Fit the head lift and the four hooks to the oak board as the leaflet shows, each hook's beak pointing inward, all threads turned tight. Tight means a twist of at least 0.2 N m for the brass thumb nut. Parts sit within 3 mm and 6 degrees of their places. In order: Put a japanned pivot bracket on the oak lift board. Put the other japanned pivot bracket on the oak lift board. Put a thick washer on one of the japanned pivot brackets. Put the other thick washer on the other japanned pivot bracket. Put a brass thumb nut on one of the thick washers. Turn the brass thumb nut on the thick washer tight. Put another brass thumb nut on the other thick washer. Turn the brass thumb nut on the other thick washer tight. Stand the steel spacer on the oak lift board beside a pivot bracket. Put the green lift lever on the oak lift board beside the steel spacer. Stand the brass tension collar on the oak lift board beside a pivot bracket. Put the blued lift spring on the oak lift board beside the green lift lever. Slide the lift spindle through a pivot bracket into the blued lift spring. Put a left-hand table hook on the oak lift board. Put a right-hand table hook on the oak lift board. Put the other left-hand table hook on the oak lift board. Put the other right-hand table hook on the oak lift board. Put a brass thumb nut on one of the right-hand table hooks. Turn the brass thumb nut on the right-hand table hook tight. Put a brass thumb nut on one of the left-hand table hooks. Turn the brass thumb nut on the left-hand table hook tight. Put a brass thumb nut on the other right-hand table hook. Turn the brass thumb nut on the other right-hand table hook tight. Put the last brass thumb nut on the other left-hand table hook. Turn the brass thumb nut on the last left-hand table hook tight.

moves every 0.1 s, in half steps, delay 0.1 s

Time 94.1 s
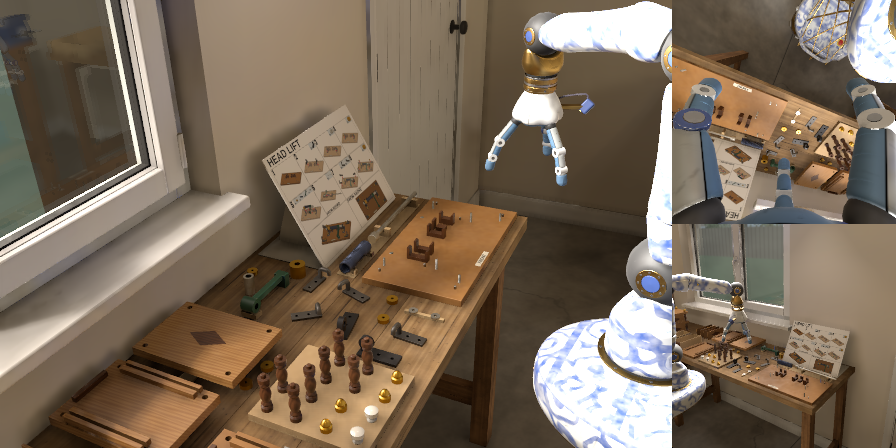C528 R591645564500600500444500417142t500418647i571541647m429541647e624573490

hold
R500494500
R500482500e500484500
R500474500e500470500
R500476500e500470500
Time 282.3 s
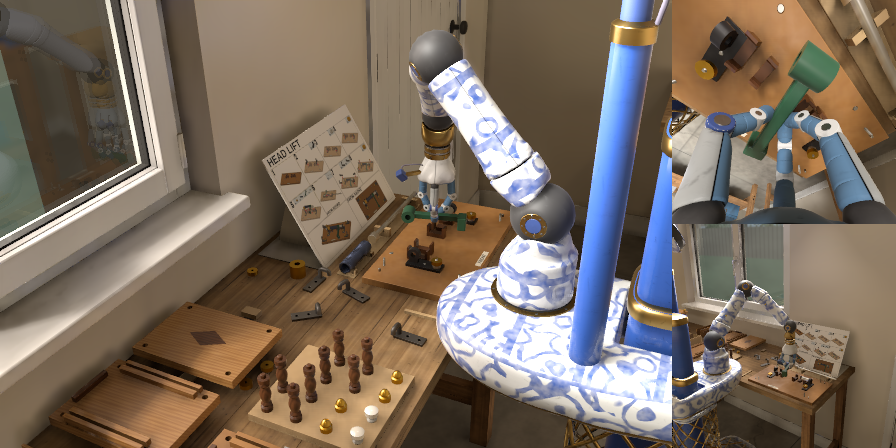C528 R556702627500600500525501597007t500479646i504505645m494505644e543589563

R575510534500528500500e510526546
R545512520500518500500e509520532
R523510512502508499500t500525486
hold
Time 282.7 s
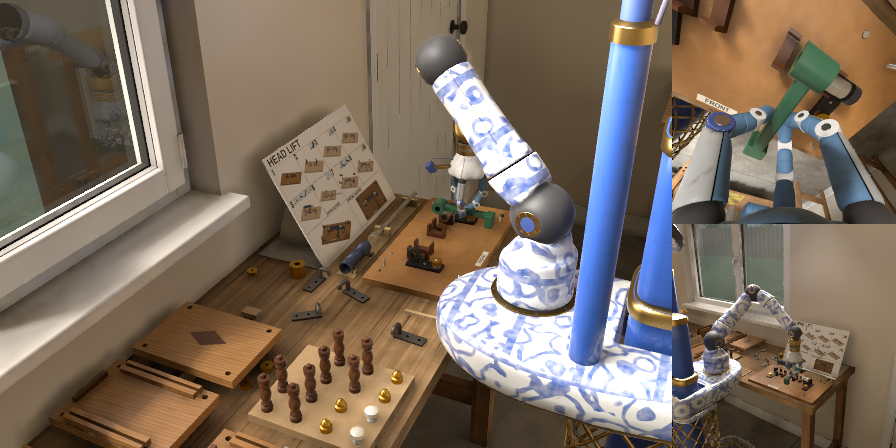C528 R573704634500600499546501589007t500479646i504505645m494505644e547594574

R500498500
hold
hold
hold
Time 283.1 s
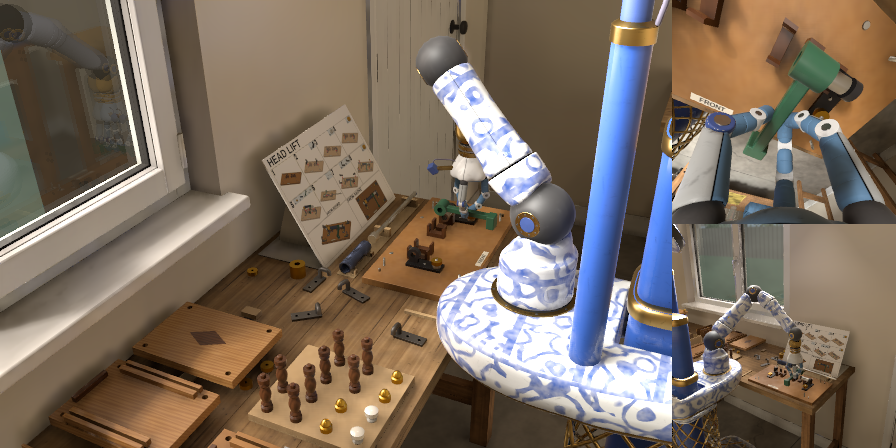C528 R574705635500600500547500588007t500479646i504505645m494505644e547595574

hold
R500498500
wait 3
R502500499497500500500
R500504500494498500500
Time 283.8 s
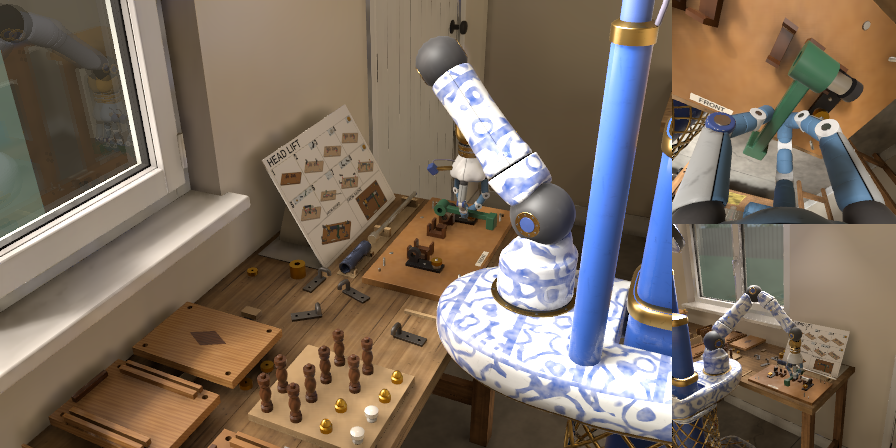C528 R574706635500600500547500588007t500479646i504505645m494505644e547595575

R500506500496498501500
R500508500496498501500
R500508500
R500508500
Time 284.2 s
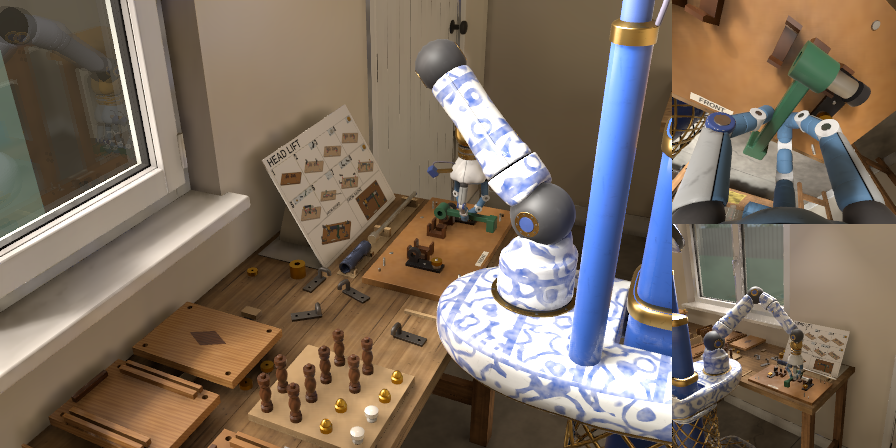C528 R574708635500600496545504589007t500479646i504505645m494505644e547597577

R500508500498500501500
R500508500
R500508500
R500508500
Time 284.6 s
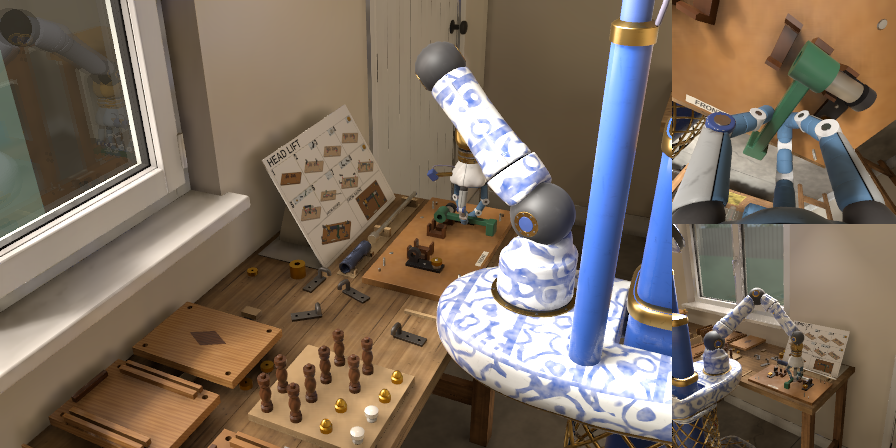C528 R574710635499600495545504589007t500479646i504505645m494505644e547598579

R500506500
R500506500
R502508499
R502508499
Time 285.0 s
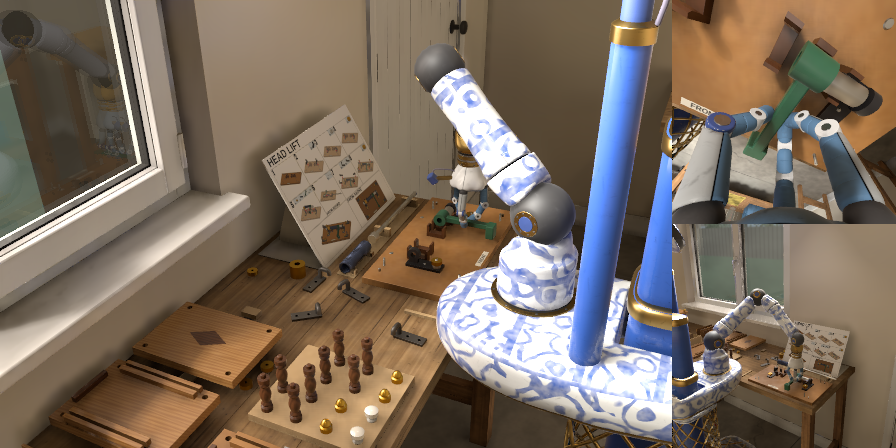C528 R574713635499600495545504589007t500479646i504505645m494505644e547600580

R500508500
R500508500
hold
R500496500
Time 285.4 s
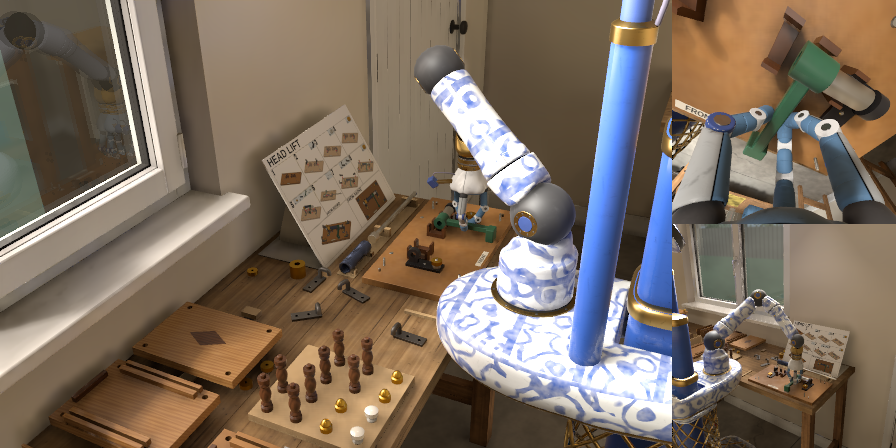C528 R574715635499600495545504589007t500479646i504505645m494505644e547601581

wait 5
R501498502
R502500506t500519490i479486482m520487484
Rt500507497i492495495m507495495
Rt500499500i500501500m500501500
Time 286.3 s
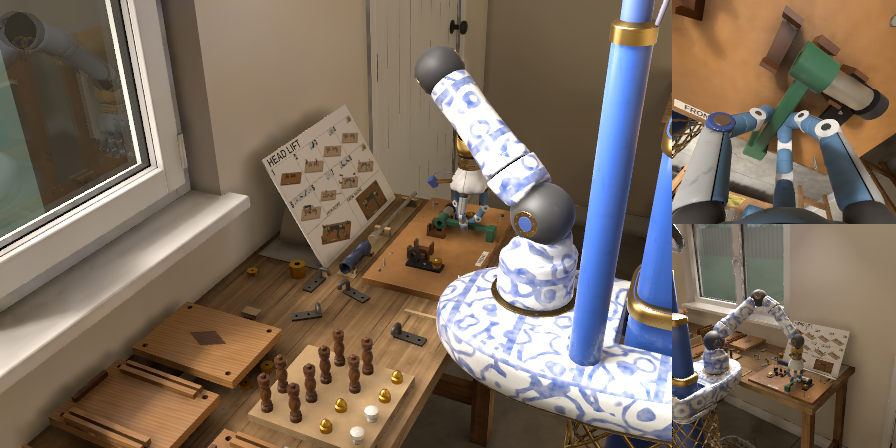C528 R574715635499600495545504589007t500479646i504505645m494505644e547601581

Ri501501500m499501500
Rt500499500i501501500m499501500
Ri501500499
Rt500499499i501500499m499500499
Rt500494500i509504501m490505501
R499500498t500492500i515507501m489506502
